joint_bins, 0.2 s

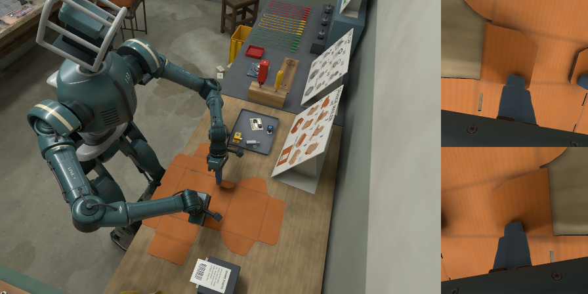R joints 78 32 -97 81 -87 55 -146, 538 -88 22, 11 37 -92, 23 -91 -34, 0. L joints 58 28 -67 94 61 -78 66, 510 59 47, 21 -27 -94, 11 -95 30, 0. Torso joints 374. Base. Camera 804 -584 1100, -27 58 -77, 88 47 5

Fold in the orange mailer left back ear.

128 128 128 128 128 128 128 0 138 127 124 140 136 109 114 0 128 128 128 128
